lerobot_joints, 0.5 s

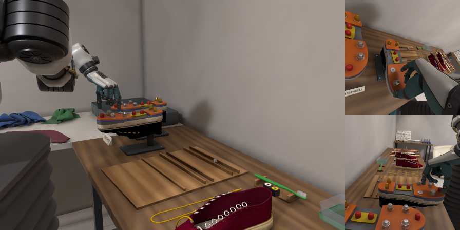R joints 68 -12 32 -40 -113 109, 615 -215 191, 0 0 -100, -32 -95 0, 43, tips 15 10 126, 21 87 128, 5 48 106, -9 40 66, -21 39 60. Torso joints 340. Base. Camera -496 -360 418, 97 -9 -24, -10 -100 -1
{"j1.pos": 67.8, "j2.pos": -11.6, "j3.pos": 31.7, "j4.pos": -39.9, "j5.pos": -113.0, "j6.pos": 109.4, "grip.pos": 44, "thumb_x.pos": 14.8, "thumb_y.pos": 9.9, "thumb_z.pos": 126.4, "index_x.pos": 21.3, "index_y.pos": 87.1, "index_z.pos": 127.7, "middle_x.pos": 5.2, "middle_y.pos": 48.0, "middle_z.pos": 105.8, "ring_x.pos": -9.5, "ring_y.pos": 40.4, "ring_z.pos": 65.5, "little_x.pos": -20.9, "little_y.pos": 38.8, "little_z.pos": 60.0, "t1.pos": 339.7, "forward.pos": 0.0, "left.pos": 0.0, "turn_left.pos": 0.0}

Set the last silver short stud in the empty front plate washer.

{"j1.pos": 67.8, "j2.pos": -11.6, "j3.pos": 31.7, "j4.pos": -39.8, "j5.pos": -113.0, "j6.pos": 109.4, "grip.pos": 74, "thumb_x.pos": 14.8, "thumb_y.pos": -11.8, "thumb_z.pos": 122.6, "index_x.pos": 15.0, "index_y.pos": 105.8, "index_z.pos": 123.9, "middle_x.pos": 6.6, "middle_y.pos": 43.1, "middle_z.pos": 74.0, "ring_x.pos": -9.5, "ring_y.pos": 40.5, "ring_z.pos": 65.5, "little_x.pos": -20.6, "little_y.pos": 38.7, "little_z.pos": 60.0, "t1.pos": 339.7, "forward.pos": 0.1, "left.pos": 0.1, "turn_left.pos": 0.0}
